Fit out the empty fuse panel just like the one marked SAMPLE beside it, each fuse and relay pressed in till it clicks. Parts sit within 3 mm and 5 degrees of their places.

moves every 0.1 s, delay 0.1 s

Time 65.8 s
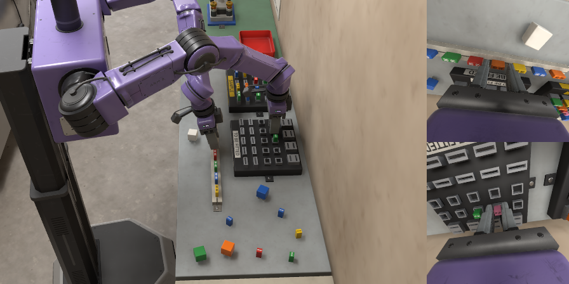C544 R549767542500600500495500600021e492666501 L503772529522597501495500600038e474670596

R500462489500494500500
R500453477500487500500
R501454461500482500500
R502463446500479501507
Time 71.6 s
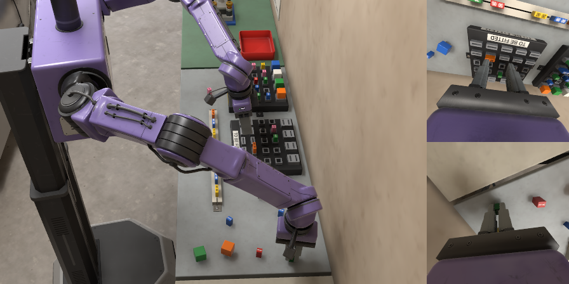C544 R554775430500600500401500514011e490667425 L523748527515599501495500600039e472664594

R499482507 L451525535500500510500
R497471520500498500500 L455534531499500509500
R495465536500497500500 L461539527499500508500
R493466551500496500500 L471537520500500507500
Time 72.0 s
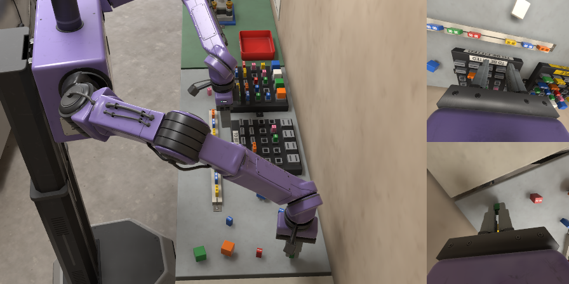C544 R554771431500600500401500513011e489663425 L510754536507600500495500600039e471664604

R492471561500495500500 L482532513500500505500
R491479566500495500500 L492521506
R490484568500496500500 L497511502
R490488569500496500500e508485531
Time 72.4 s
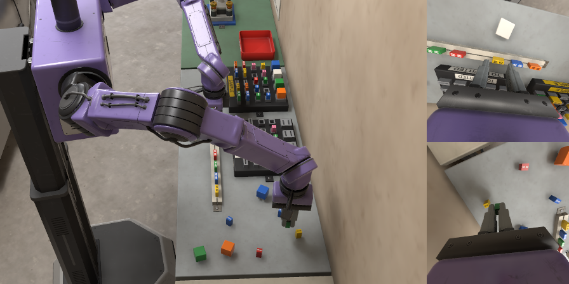C544 R551761449500600499400500508011e489654431 L502765541500600500495500600039e471669608

R489491570501496500500e509489533
R490494571501495500500e510493535
R490496571501495500500
R490499571500495501500
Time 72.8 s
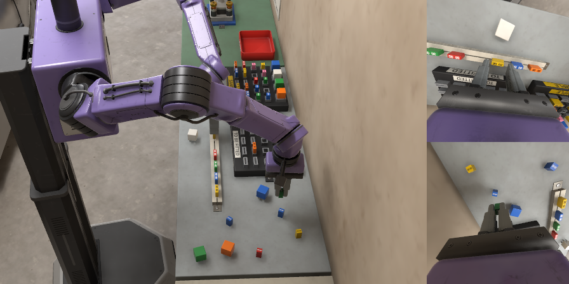C544 R548758472501600500400501504011e491649442 L502766541500600500495500600039e471670608

R490502570500495501500
R490506569500496500500
R490510565501496500500
R492514551501497500500
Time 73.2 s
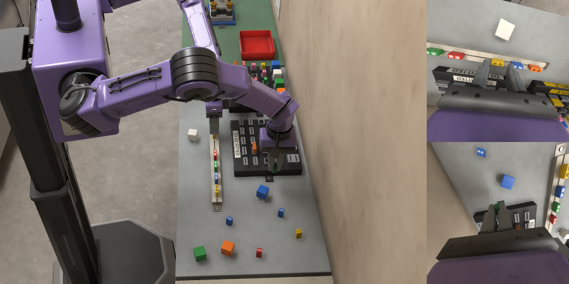C544 R545759497500600499400500498011e496649460 L502766541500600500495500600039e471670608

R495517535
R498514518 L500500500
hold
R500503502500499499500
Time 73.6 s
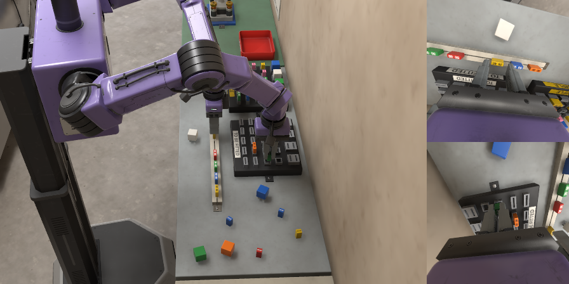C544 R543764509499600500400499496011e497652466 L502766542500600500495500600039e471670608

hold
hold
R500499500500500500500
R499500500
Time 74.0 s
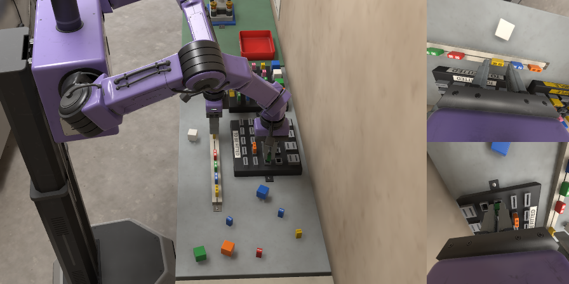C544 R543764509500600500400500495011e497652467 L502766542500600500495500600039e471670608

R499501499
R498504499
R499507499
R499511500
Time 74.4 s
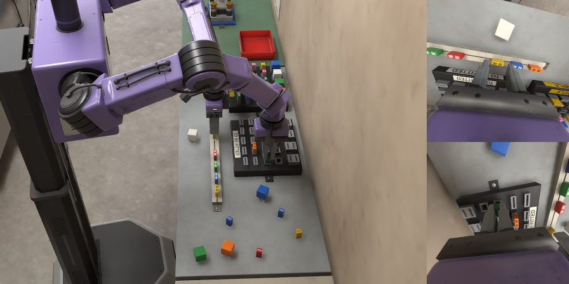C544 R542765509500600500400500495011e497653467 L502766542500600500495500600039e471670608

R500516500
R500517500
hold
R500507500
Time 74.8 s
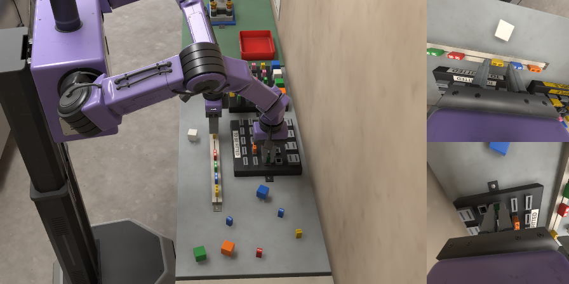C544 R542767509501600500400501495011e498654468 L501766541500600500495500600039e471670608

R500501500
R500498500
hold
hold
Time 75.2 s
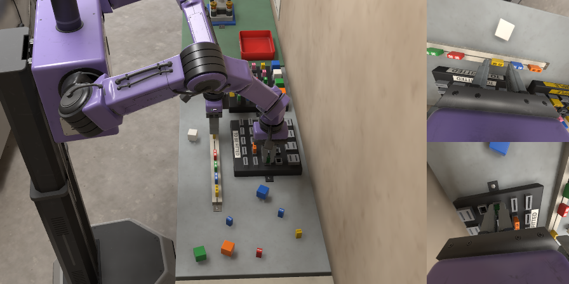C544 R542767509500600500400500495011e498654467 L502766542500600500495500600039e471670608

hold
R500498500500500500510
R500499500500500500508
hold
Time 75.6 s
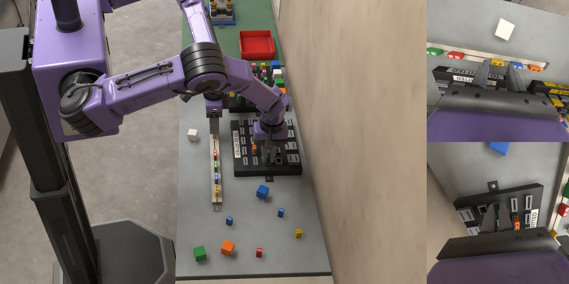C544 R543767509500600500400500495021e498654467 L502766542500600500495500600039e471670608

R499499500
R499492500e499497495
R500483498
R501470491500503500500
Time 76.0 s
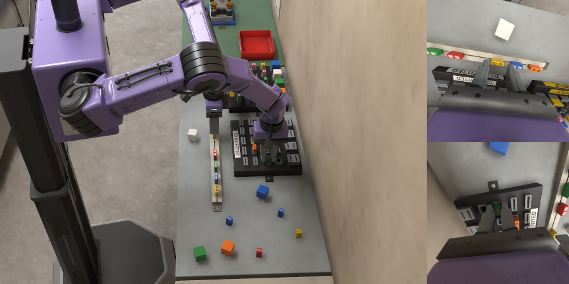C544 R542765509500600500400500495019e498653466 L502766542500600500495500600039e471670608

R503463482500508500500
R505466466500512500500
R508476453500514500511
R510491442500515500500
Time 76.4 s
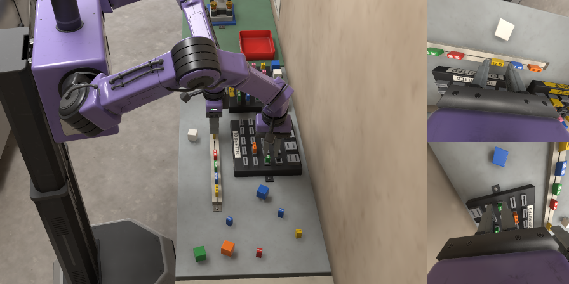C544 R544754500500600500400500505030e494646459 L502766542500600500495500600039e471670608

R511502439500516500500
R511513438500516500500
R510519440500516500500
R510525444499516500500
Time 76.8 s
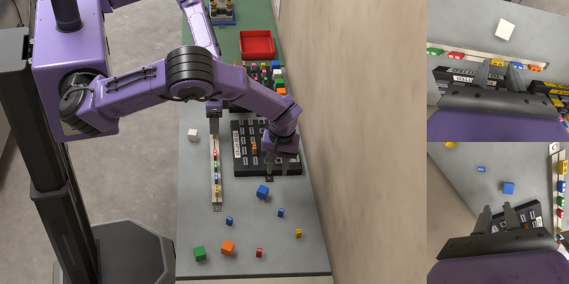C544 R548757480500600500403500523030e492646449 L502766541500600500495500600039e471670608

R508528450499515500500e505520479
R506529462499512500500e506520485
R504525475500508500500e506518491
R502517487500505500500e504511497
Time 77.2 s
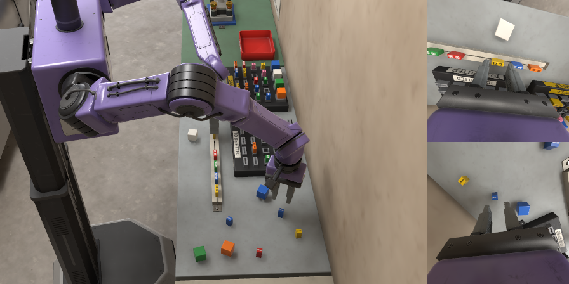C544 R550766466500600500407500537030e494652444 L502766541500600500495500600039e471670608

hold
hold
hold
hold
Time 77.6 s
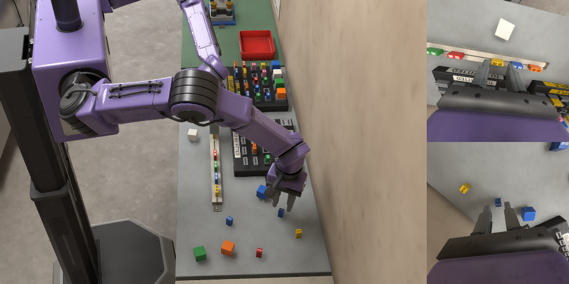C544 R550768465500600500408500539030e495654443 L502766542500600500495500600039e471670608

R500510500
R500519500
R499523500
R500520500
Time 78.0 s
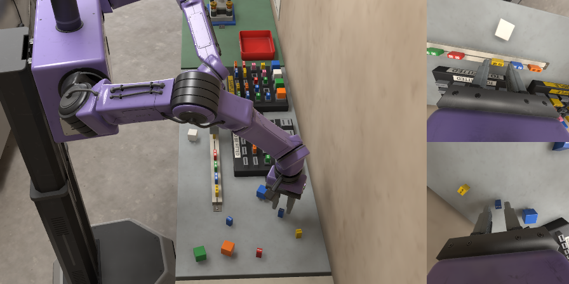C544 R550772465500600500408500539030e496657444 L502766542500600500495500600039e471670608

R500513500
R500508500
hold
hold
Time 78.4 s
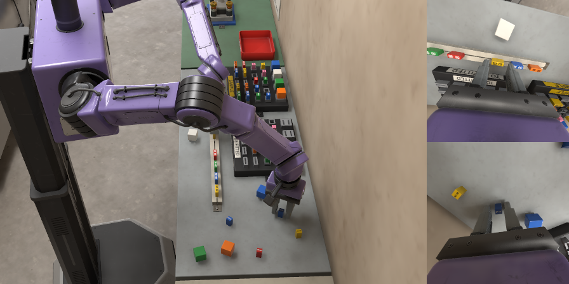C544 R550776465500600500408500539030e497659445 L502766542500600500495500600039e471670608

hold
R499500500500500500470
hold
hold
R500500500
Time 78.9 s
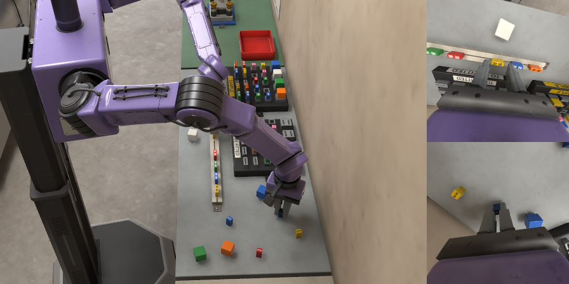C544 R550776465500600500408500539013e497659445 L502766542500600500495500600039e471670608

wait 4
R500499500
R500492501500503500500
R500483503500506500500
R500476509500512500500
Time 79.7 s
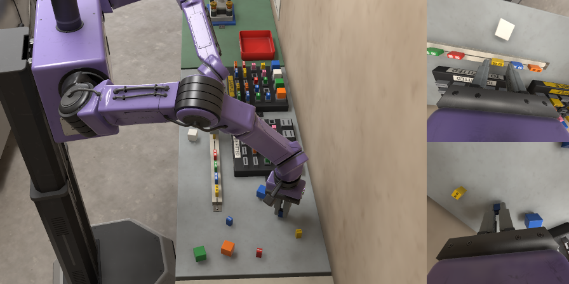C544 R550774465500600500409500541013e497658445 L502766541500600500495500600039e471670608

R500473515500517500500
R500475522500521500500
R500478526500522500500
R501482529500522500500
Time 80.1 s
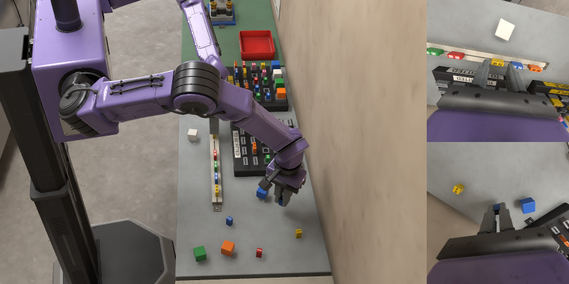C544 R550766471500600500419500559013e495651450 L502766542500600500495500600039e471670608

R501485531500522500500
R501488532500522500500
R501490533500523500500
R501492534500523500500
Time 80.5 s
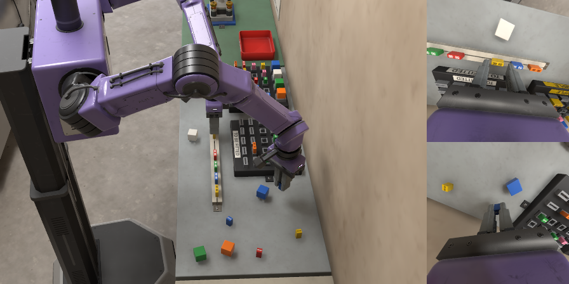C544 R551762481500600500437500577013e495648459 L502766542500600500495500600039e471670608

R501493535500522500500
R501495535500522500500
R501497535501522500500
R501498535501522500500
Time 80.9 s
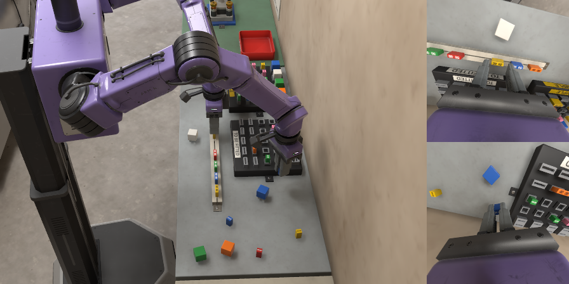C544 R551760492500600500458500591013e495647469 L502766542500600500495500600039e471670608

R501500535501522500500
R501502534500522500500
R501505533500522500500
R501509528500519500500
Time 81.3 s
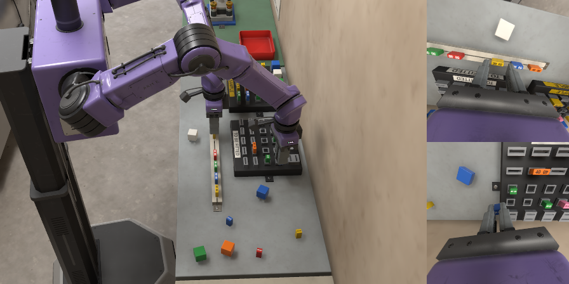C544 R551760503500600500482500598013e495649478 L502766542500600500495500600039e471670608

R500513522500514500500
R500511513501508500500
R500507506
hold
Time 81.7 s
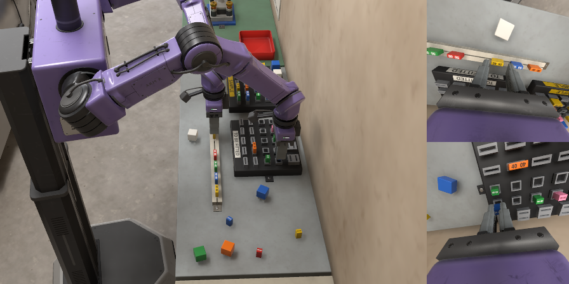C544 R551763509500600500494500600013e495652482 L502766542500600500495500600039e471670608

hold
hold
R499501499499501500500
R499503499
R498506499
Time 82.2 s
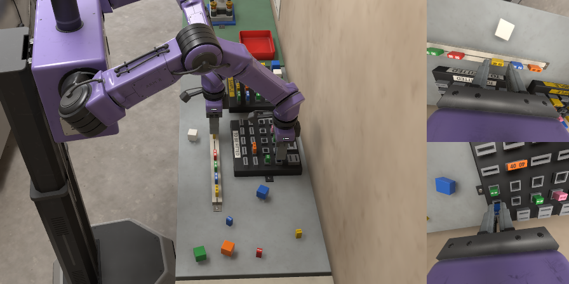C544 R551764509500600500495500600013e495653483 L502766542500600500495500600039e471670608

R499509499
R499514500
R500517500
R499515500
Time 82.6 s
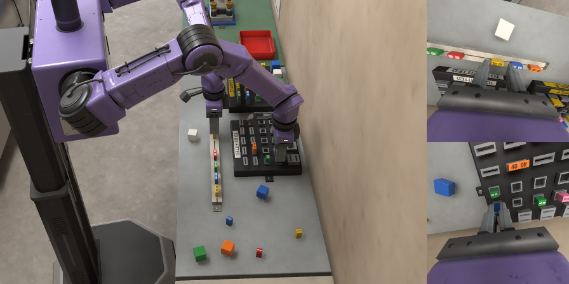C544 R551767509500600500495500600013e496655483 L502766542500600500495500600039e471670608

R499511500
R499503500
R499498500
R499497500
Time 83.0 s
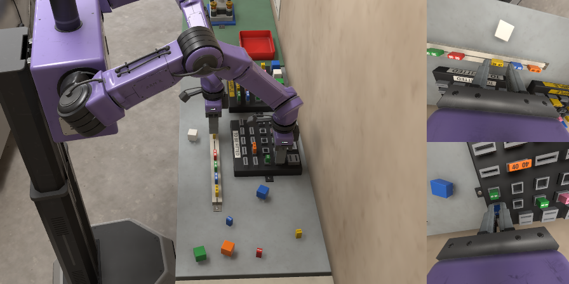C544 R551768509500600500496500600013e496655484 L502766542500600500495500600039e471670608

hold
hold
hold
R499498500500500500510 L499508500
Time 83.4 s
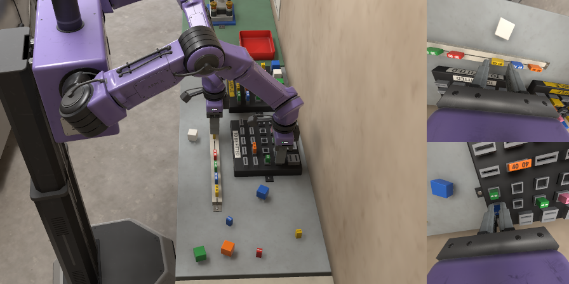C544 R551768509500600500495500600013e496655484 L502766542500600500495500600039e471670608

R499500500500500500508 L499515499
L499519499
R500500500 L500517499
R501490500 L500512500
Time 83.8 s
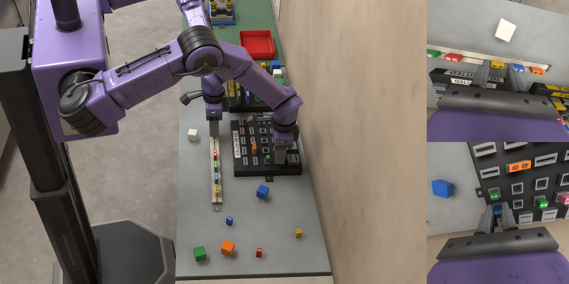C544 R551767509500600500496500600021e496655483 L502770541500600500495500600039e471673607

R499478498500498500500e495484490 L500507500500500500461
R494463491500493500500e490471483
R486455481500486500500 L499501500
R477458467500480500500
